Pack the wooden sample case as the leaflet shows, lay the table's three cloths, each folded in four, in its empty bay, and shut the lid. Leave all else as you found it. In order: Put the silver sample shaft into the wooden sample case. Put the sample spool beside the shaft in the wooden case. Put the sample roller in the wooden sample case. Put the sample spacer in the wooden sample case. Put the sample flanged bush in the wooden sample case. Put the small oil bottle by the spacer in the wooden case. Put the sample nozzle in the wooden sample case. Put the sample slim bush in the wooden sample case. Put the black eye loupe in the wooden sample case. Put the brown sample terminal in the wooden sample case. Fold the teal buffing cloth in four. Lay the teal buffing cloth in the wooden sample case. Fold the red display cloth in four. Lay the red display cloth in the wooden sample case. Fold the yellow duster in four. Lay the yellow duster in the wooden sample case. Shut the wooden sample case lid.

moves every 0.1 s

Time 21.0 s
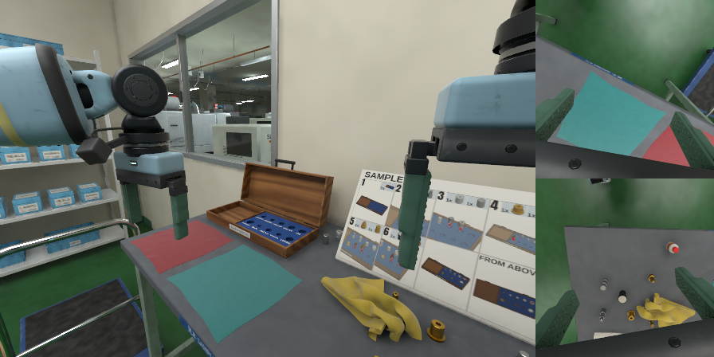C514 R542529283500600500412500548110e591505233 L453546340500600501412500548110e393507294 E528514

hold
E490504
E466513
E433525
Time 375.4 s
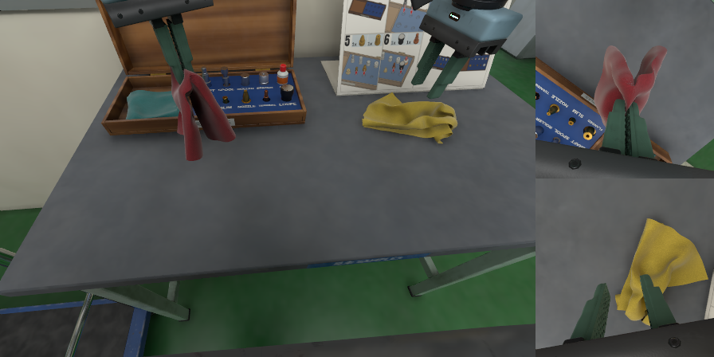C553 R574561344500600500477500597036e614520281 L470546328505600499416503446003e410512283 E496553

L485496503502486499500
L484496503503486499500
L484496503503486499500
L484496503502486499500e488495492
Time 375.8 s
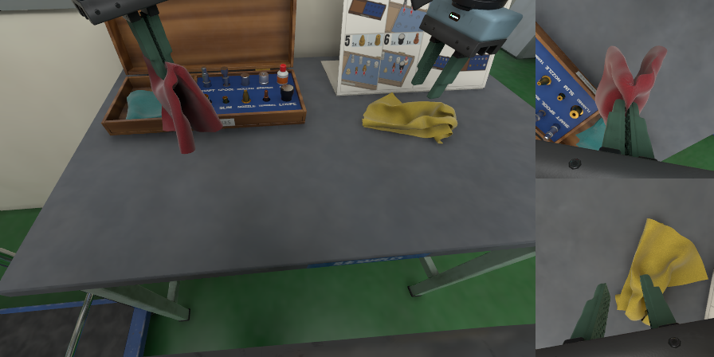C553 R574561344500600500477500597036e614520281 L463544329506600504429507430003e404511280 E496553

L484497503502486499500
L485496503502486500500
L484496503502486500500
L484497506502486499500
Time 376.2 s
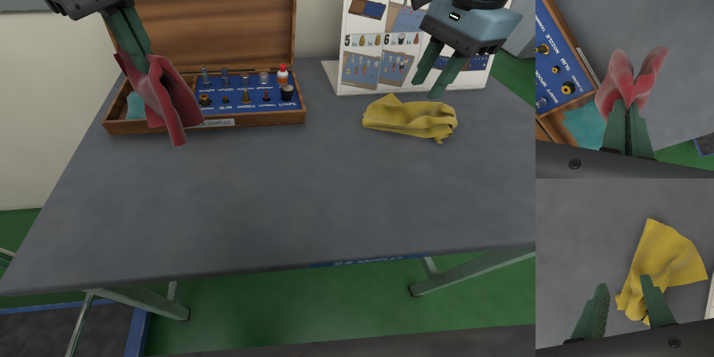C553 R574561344500600500477500597036e614520281 L456542331506599508445510417003e399510277 E496553

L484497509502486499500
L485497512502486500500
L486498515503486500500
L486499519505488499500
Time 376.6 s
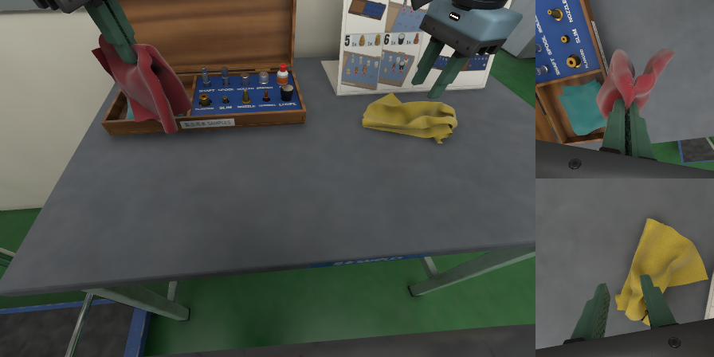C553 R574561344500600500477500597036e614520281 L450541337505599513463514408003e397510276 E496553

L487499523506489499500
L487500528507489499500
L488500532507489499500
L488501535507489499500
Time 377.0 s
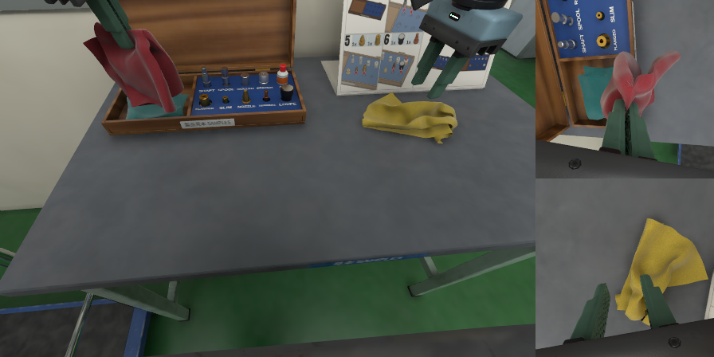C553 R574561344501600500477500597036e614520281 L445541349504597523479524405003e398510277 E496553

L489501537507490499500e512500506
L488501538507490499500
L489500538508489500500
L489501538508489500500
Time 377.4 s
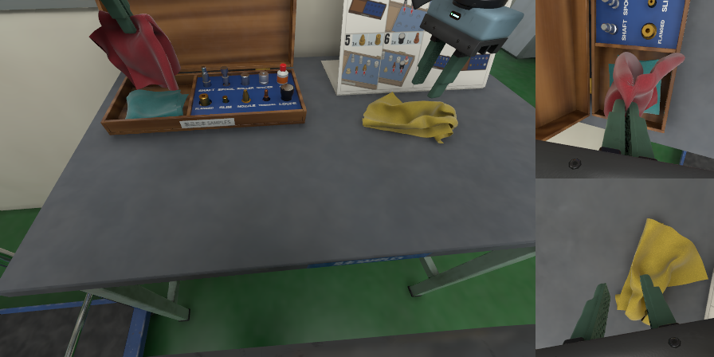C553 R574560344501600500477500597036e614520281 L440541363501595532492532406003e405511281 E496553

L489501537507490499500
L490501531506492499500
L493501525505493500500
R500500500 L495500518504495500500
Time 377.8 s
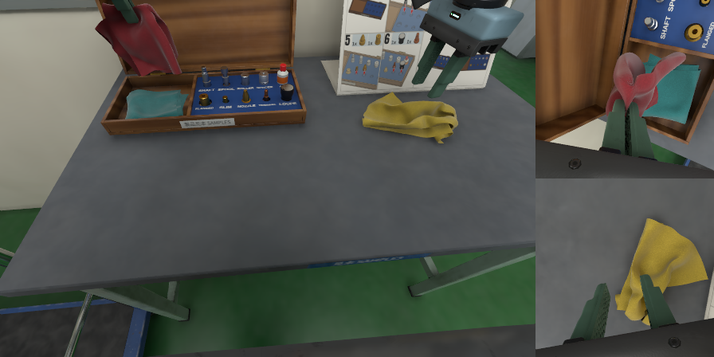C553 R574560344501600500477500597036e614520281 L436542377497592540506540409003e414513285 E496553

L497500513503497500500
L498500507
hold
hold
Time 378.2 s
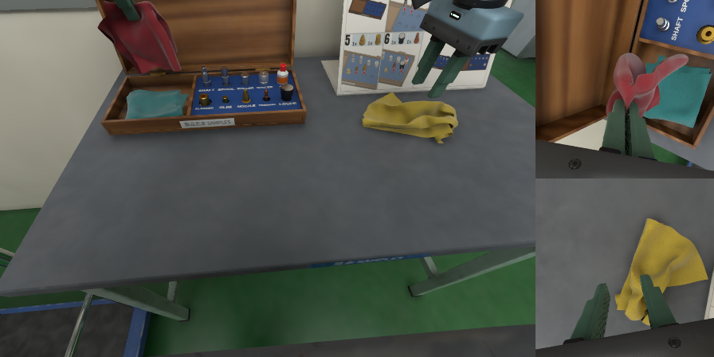C553 R574560344501600500477500597036e614520281 L435542380496591542508542410003e417513286 E496553

hold
hold
hold
hold
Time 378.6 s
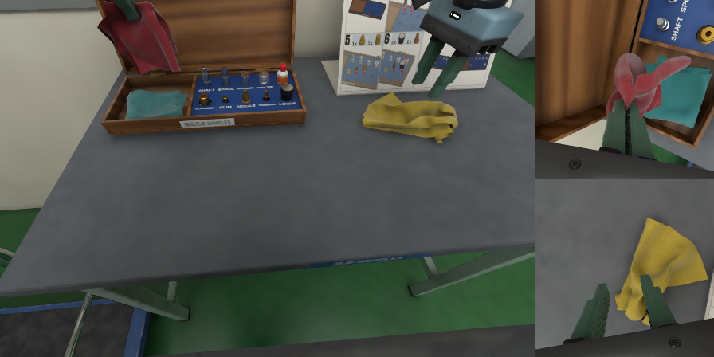C553 R574560344501600500477500597036e614520281 L435542380496591542507542410003e417513286 E496553

hold
hold
hold
hold
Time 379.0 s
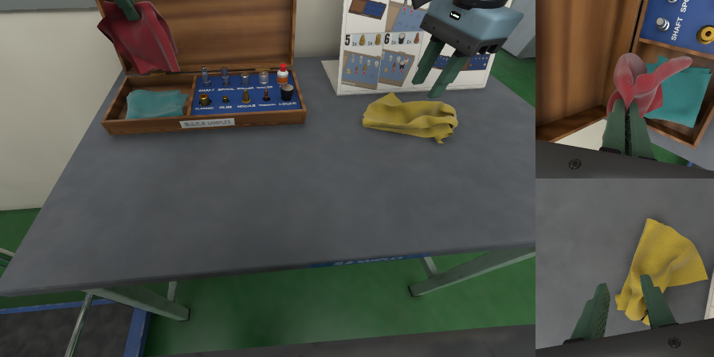C553 R574560344501600500477500597036e614520281 L435542380496591542507542410003e417513286 E496553

hold
hold
hold
L500500500501500500500
L500501501502500500500
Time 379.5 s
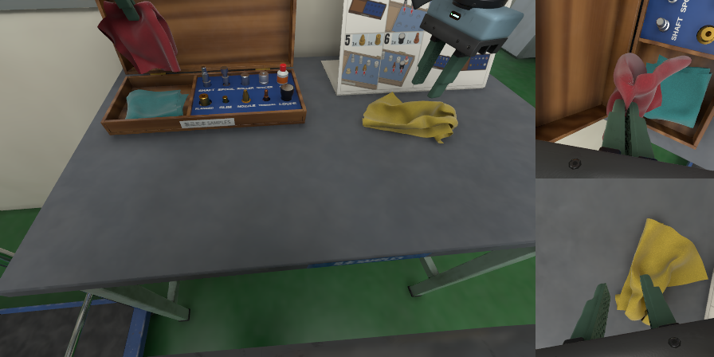C553 R574560344500600500477500597036e614520281 L435542380496591542507542410003e416513286 E496553

L499502502504499500500
L499502502505500500500
L499503503506500500500
L499503503507500501500
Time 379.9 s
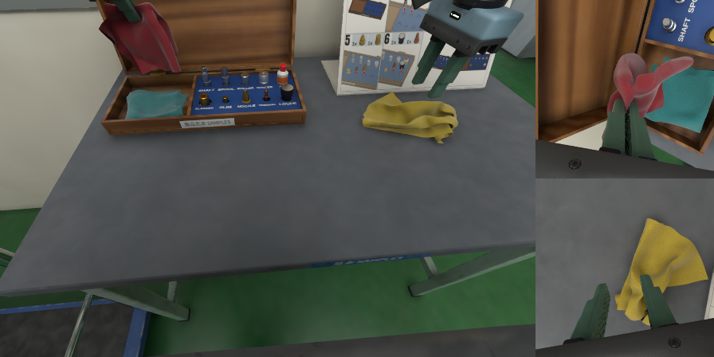C553 R574560344500600500477500597036e614520281 L435543381496587549508549413003e411514285 E496553

L500504504508500501500
L500503504508500500500
L499504503508500500500
L499504503508500501500
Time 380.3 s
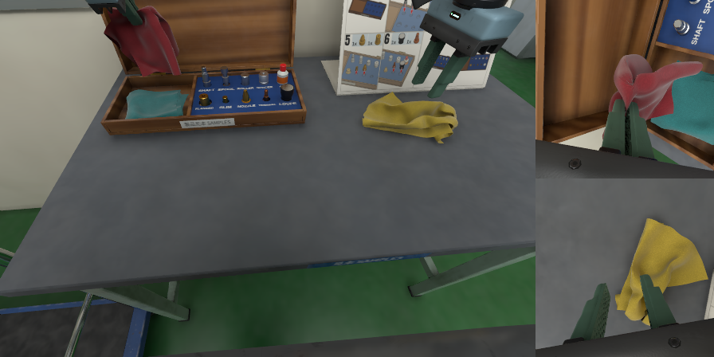C553 R574560344500600500477500597036e614520281 L435544382495581558507559419003e405515282 E496553

L499504504508500501500
L499503504509500500500
L499503503509500500500
L499504503508500501500
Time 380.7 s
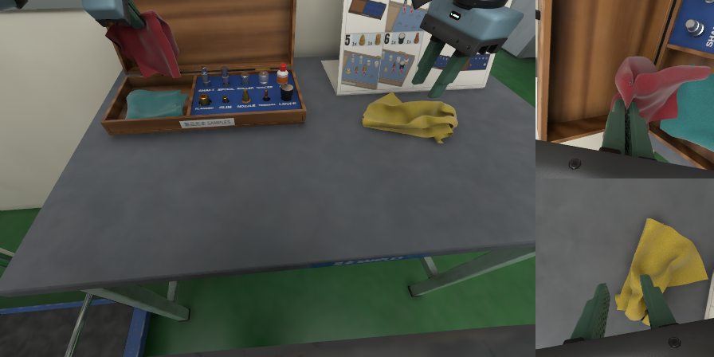C553 R574560344500600500477500597036e614520281 L434546384494573568507569427003e400517280 E496553

L500504504508500501500
L499504504508500501500e493500496
L499503503508501501500
L499503502508501500500
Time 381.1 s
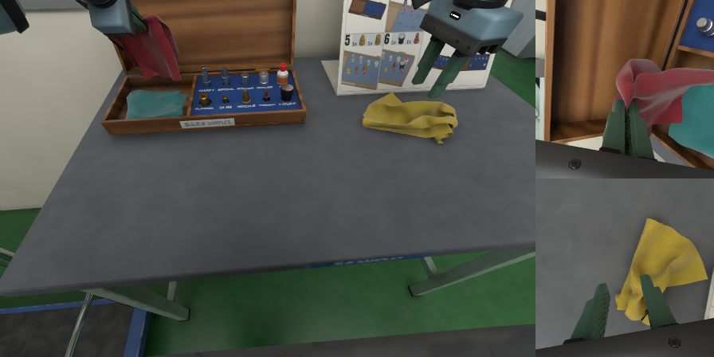C553 R574561344500600500477500597036e614520281 L434547386494564576505577436003e397518279 E496553

L499505502508500500500
L500507502508500501500
L501512499
L500516496502500500500
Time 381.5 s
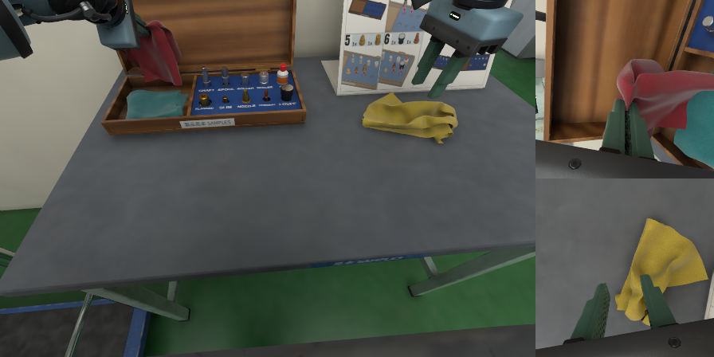C553 R574561344500600500477500597036e614520281 L434551386493556582505583444003e394521278 E496553

L500519494
L500520492
L501519489
L501517487499500500500
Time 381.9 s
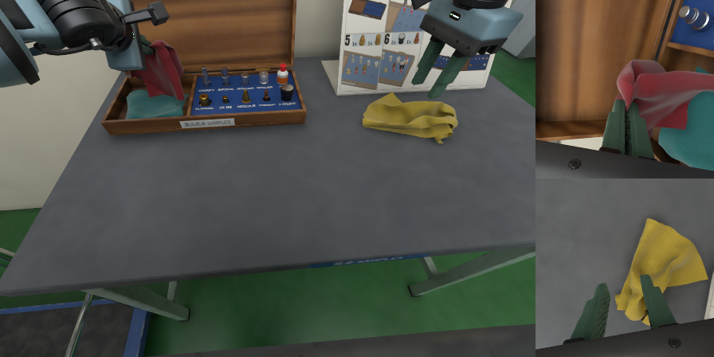C553 R574561344500600500477500597036e614520281 L434559382493555583505583445003e390524277 E496553

L502515484
L501514483499500500500
L502513482499500500500
L501513481498500500500e491502493
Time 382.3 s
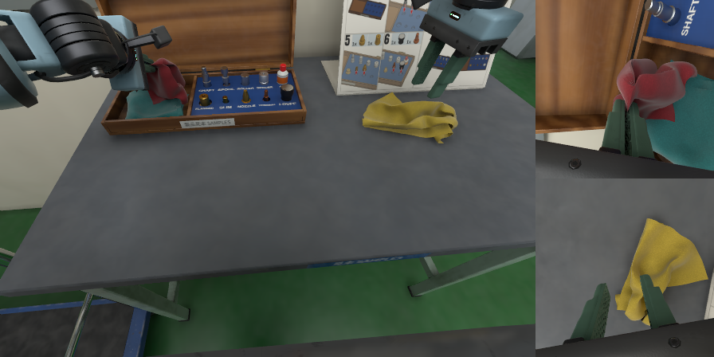C553 R574561344500600500477500597036e614520281 L435564376494557582505582444003e387527274 E496553

L501514481e492500493
L501514482
L502514483498500500500
L502512484497500499500
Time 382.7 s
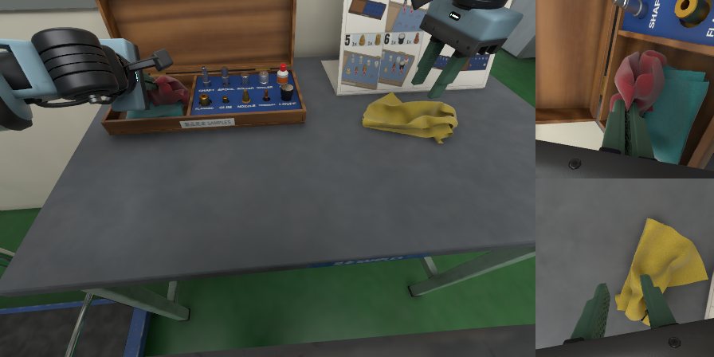C553 R574561344500600500477500597036e614520281 L435571367494558581505581442003e383527271 E496553

L501512486
L501510488498500500500
L501508492
L501505495499500500500
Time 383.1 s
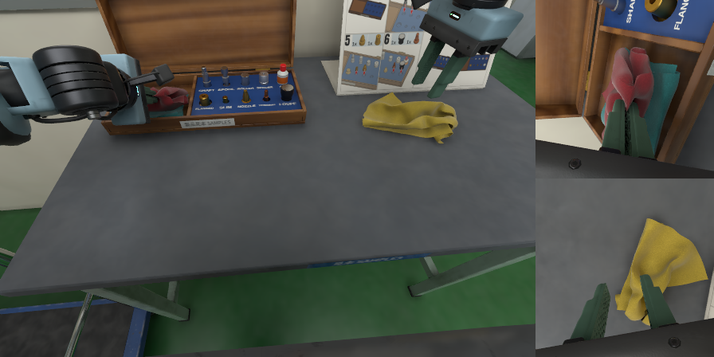C553 R574561344500600500477500597036e614520281 L436575362494561579505579439003e381529270 E496553

L500503497
hold
hold
hold
L500500501500500500519
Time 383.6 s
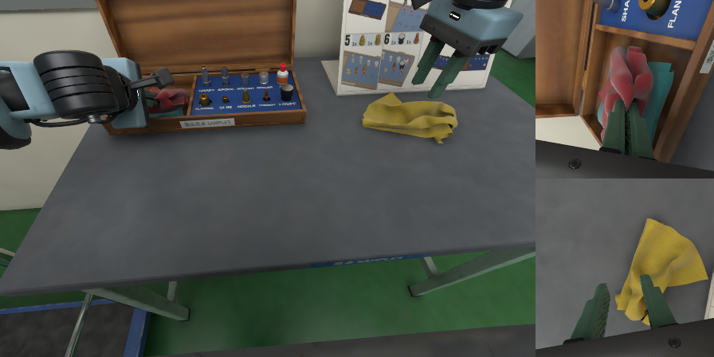C553 R574561344501600500477500597036e614520281 L436576362494561579505579439003e381529270 E496553

hold
L500500500
hold
hold
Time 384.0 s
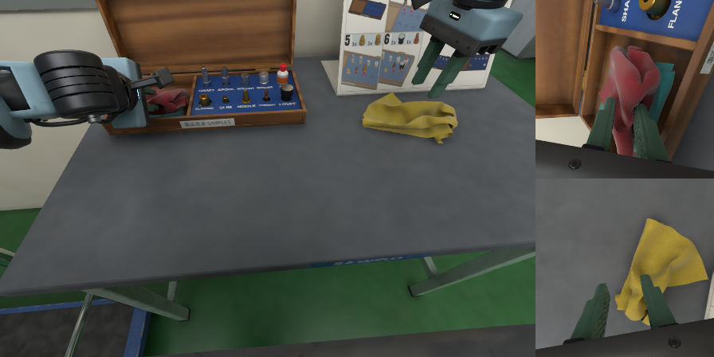C553 R574561344501600500477500597036e614520281 L436576362494561579505579439022e381529270 E496553

hold
hold
L500496496
L501491491
L502485486
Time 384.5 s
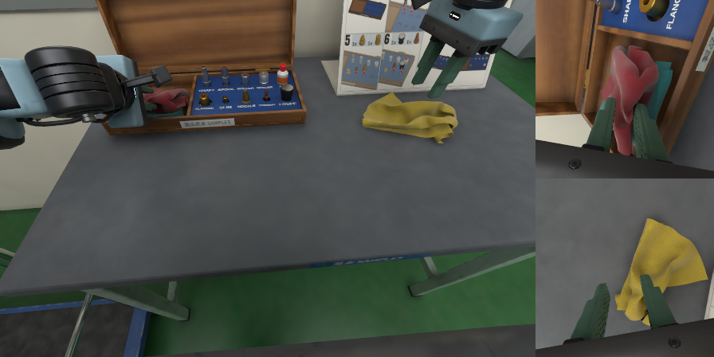C553 R574561344501600500477500597036e614520281 L436573359494561579505579439022e380529269 E496553

L502482482
L501480480
L501480480e495486490
L501484484e496489492
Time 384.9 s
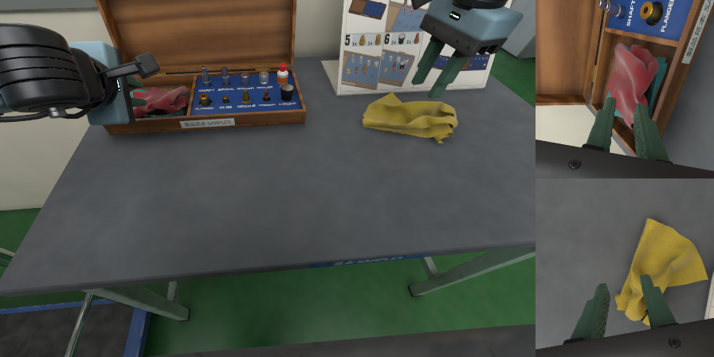C553 R574561344500600500477500597036e614520281 L437565351494561579505579439022e377524265 E496553

L501489489
L500495495
hold
L500500500
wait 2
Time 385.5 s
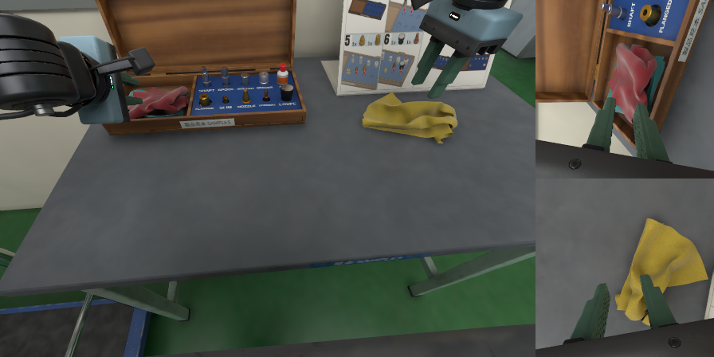C553 R574561344501600500477500597036e614520281 L437563349494561579505579439022e376523263 E496553

L500500501499498499500
L499500503499496497500
L499500505498494495500
L498501506498492494503
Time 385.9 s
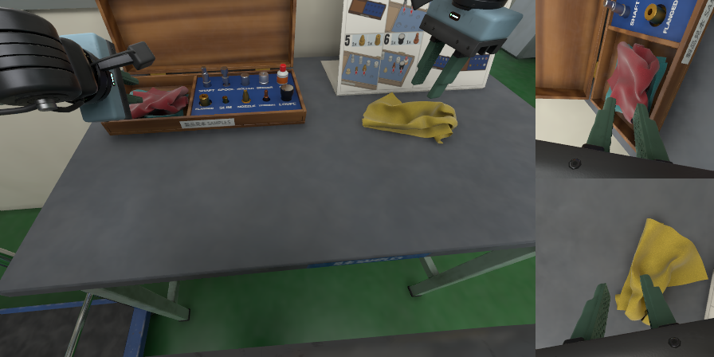C553 R574561344501600500477500597036e614520281 L437563350492563577512578438022e377523264 E496553

L497501507497490492500
L497501509496488490500
L497500510496486489500
L497501510496486489500
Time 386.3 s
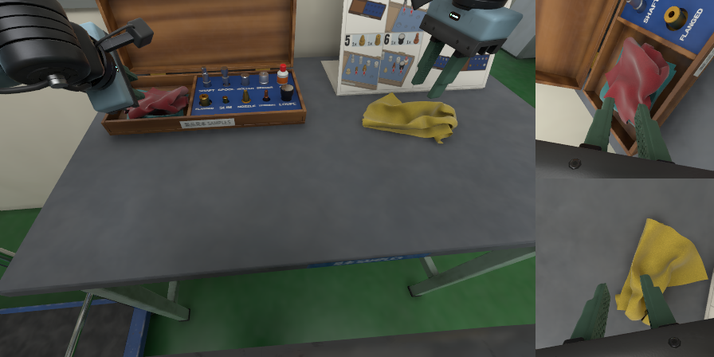C553 R574561344501600500477500597036e614520281 L435563353488568572533571438025e380523268 E496553

L496501510496486489500
L496501511496485489503
L497501511496485489500e510496508
L497500510496486489500e511497509
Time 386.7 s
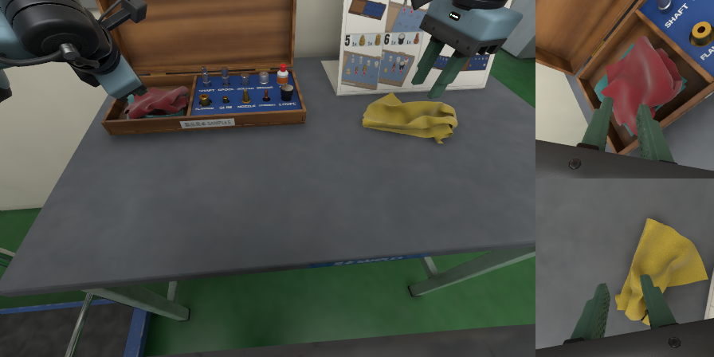C553 R574561344501600500477500597036e614520281 L434564358486574566554562443028e384523272 E496553

L497500510496486489500
L497501510496486489500
L497501510497486489500
L497500510497486489504
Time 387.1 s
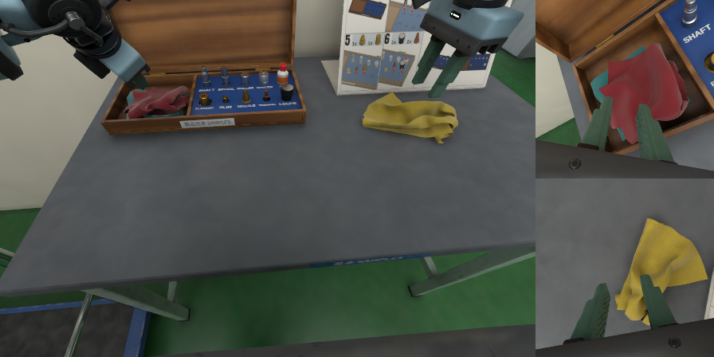C553 R574560344501600500477500597036e614520281 L433564362486581557577546455028e388524275 E496553

L497501510496486489500
L498501511496485489500
L498500511496485489500
L498500510496486489500
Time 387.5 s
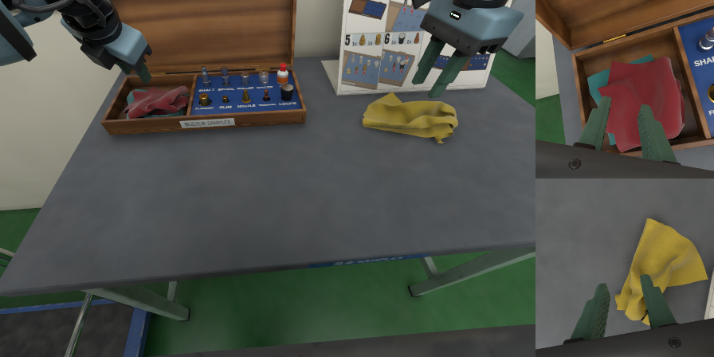C553 R574560344501600500477500597036e614520281 L432564367488586549591529471032e393525278 E496553

L498500510496486489500
L498501510496486489503
L498500510496486490500
L498500510497487490503
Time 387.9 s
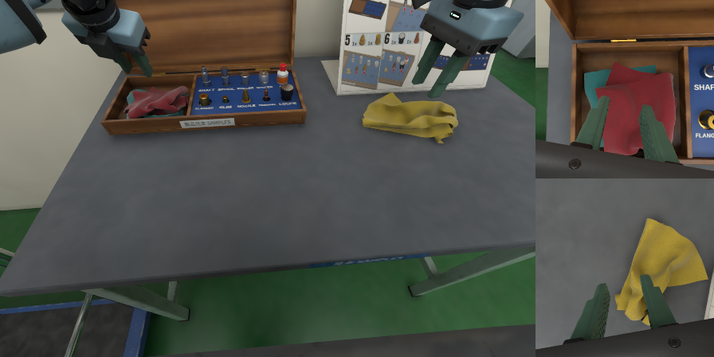C553 R574560344501600500477500597036e614520281 L431564371493591541599512490035e398526282 E496553

L499500509498489491500
L499500507498491493500
L499500505498493495500
L499500503499495497500
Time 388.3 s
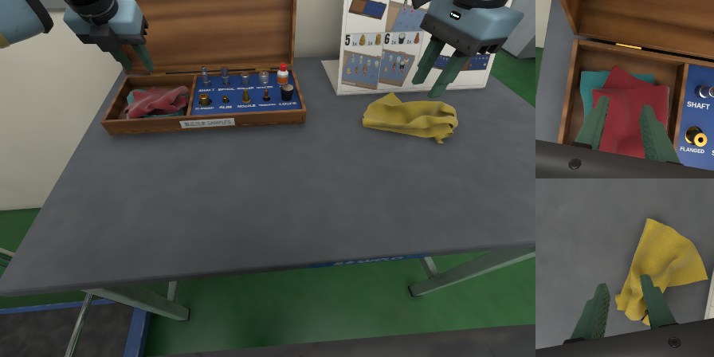C553 R574560344501600500477500597036e614520281 L430564374498593538600501504036e402527284 E496553

hold
hold
L500500500500502500500
L499500500499504501500
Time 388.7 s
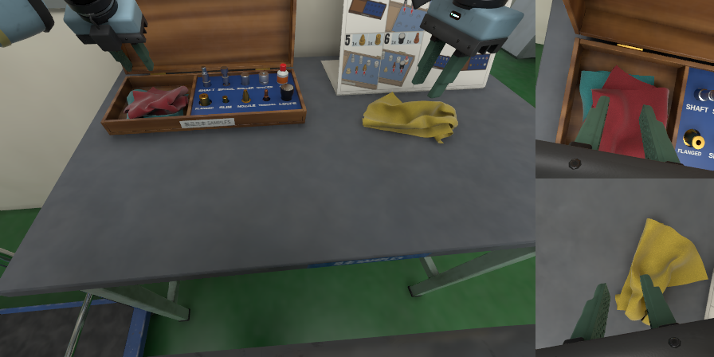C553 R574560344501600500477500597036e614520281 L430564375498593537600500505036e402527284 E496553

L498501501499507503500
L498501501498510504497
L497502500498513505500
L496502500498514506500
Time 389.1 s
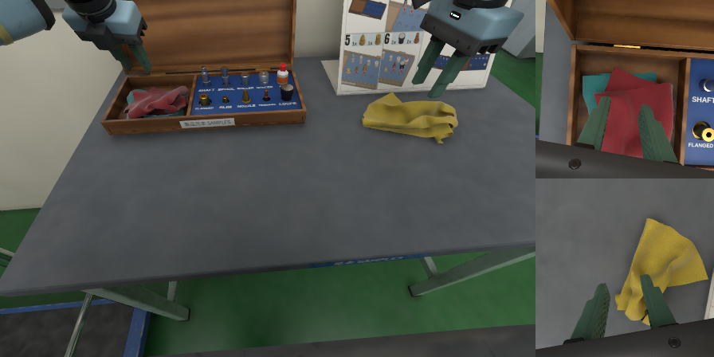C553 R574560344501600500477500597036e614520281 L429565375498594535599505490033e403527285 E496553

L495502501498515506500
L496502501497517506500
L495502501497517507500
L495502500498517507496
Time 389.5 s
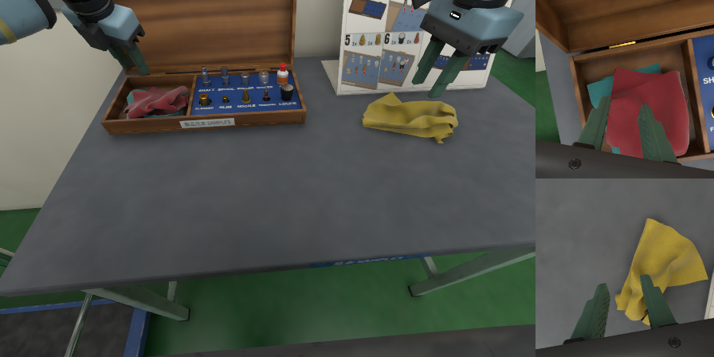C553 R574560344501600500477500597036e614520281 L427566375497595532593514467033e405527286 E496553

L495502500498517507500
L495502501497517506495
L496502501497517506500
L495502501497516507500
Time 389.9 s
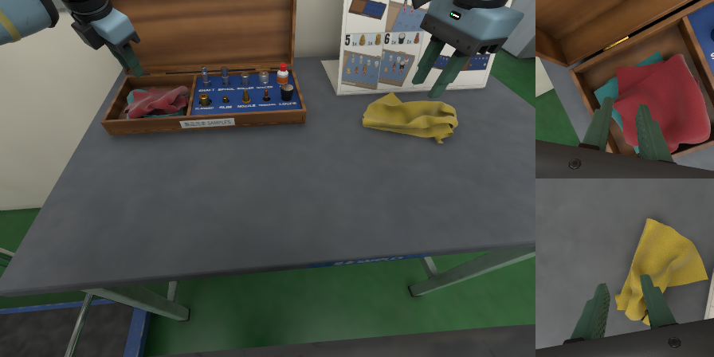C553 R574560344501600500477500597036e614520281 L425566375496596529580520444027e407527286 E496553

L495502500498516507500
L495502501498517507500
L495502501497517507500
L496502501497517506496
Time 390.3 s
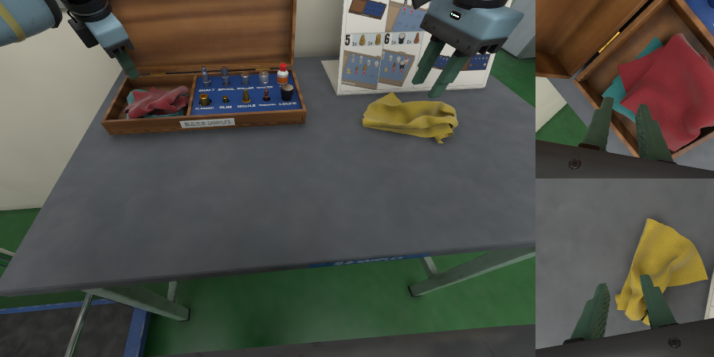C553 R574560344501600500477500597036e614520281 L423567376493596527561526425027e409527287 E496553

L495502501498517506500
L494503501498516506500
L495507501498516506500
L496512501498516504500
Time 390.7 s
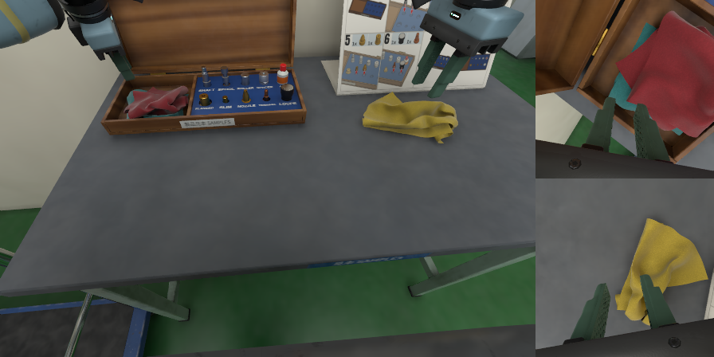C553 R574560344501600500477500597036e614520281 L421568376491596526541527413023e410528288 E496553

L496516501498514502500
L496517501499511500500
L497514501499508500500
L498510501499506500500
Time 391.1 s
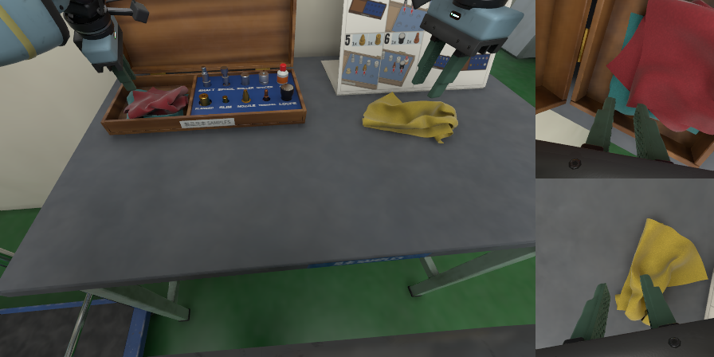C553 R574560344501600500477500597036e614520281 L419576376494597525522526406023e408531288 E496553

L500505501
hold
L500500500
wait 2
L500503500
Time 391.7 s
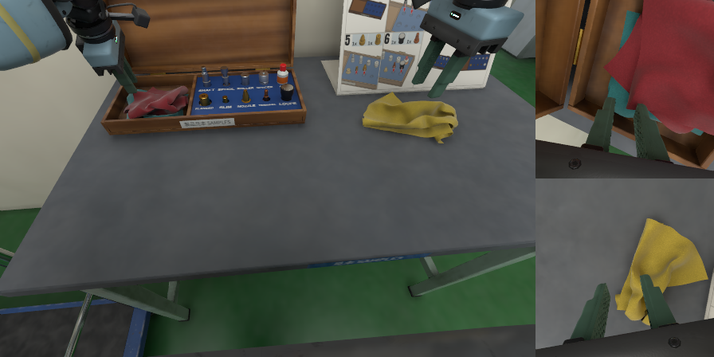C553 R574560344501600500477500597036e614520281 L419577377495597525519525405023e409532288 E496553

L500507500
L500511500
L501514500501501499500
L501512500
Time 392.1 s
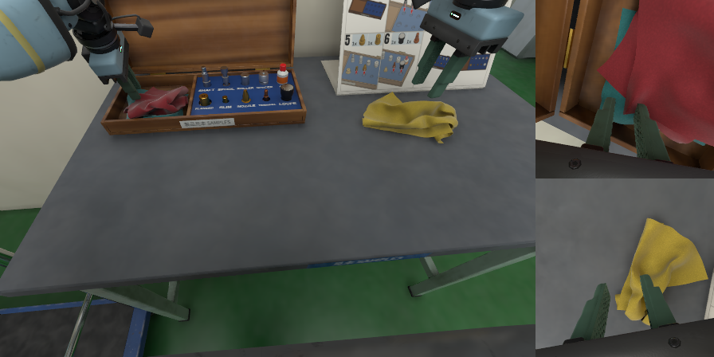C553 R574560344500600500477500597036e614520281 L419581377495597525519526405023e407534288 E496553

L500508500
L500504501
L500502500500500500497
L500501500500500500496
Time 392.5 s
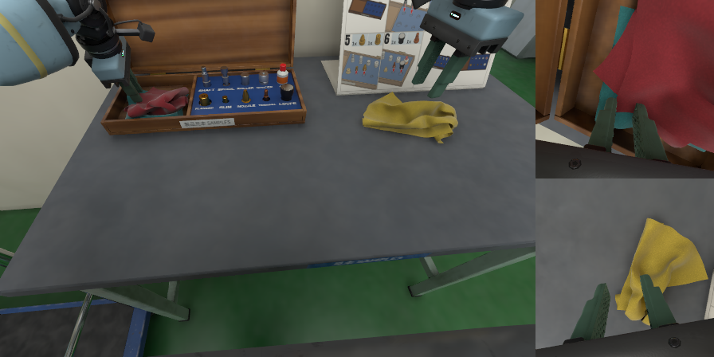C553 R574560344500600500477500597036e614520281 L419583377496597526519526405020e407535287 E496553

L500500500
L500500500500500500503
hold
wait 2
L500501500500500500490
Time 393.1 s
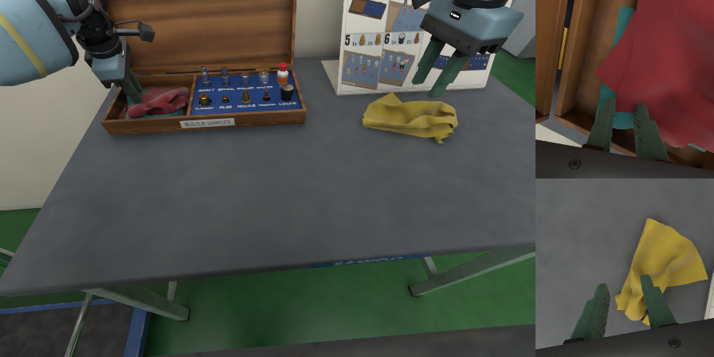C553 R574560344501600500477500597036e614520281 L419583377496597526519526405022e407535287 E496553

L500502500500500500490
L500502500500500500490
hold
hold
hold
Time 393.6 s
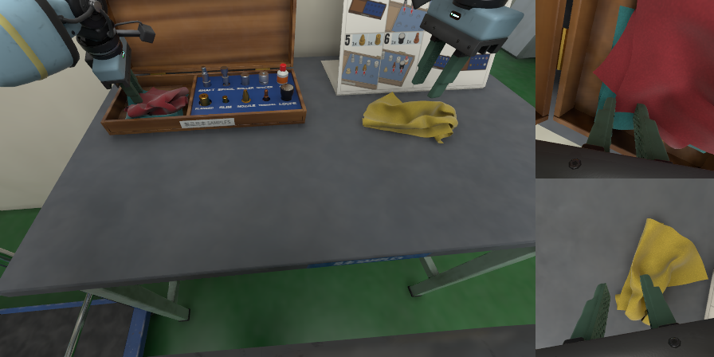C553 R574560344501600500477500597036e614520281 L419584377496597526519526405022e407536287 E496553

hold
L500500500500500500494
L500500500500500500494
hold
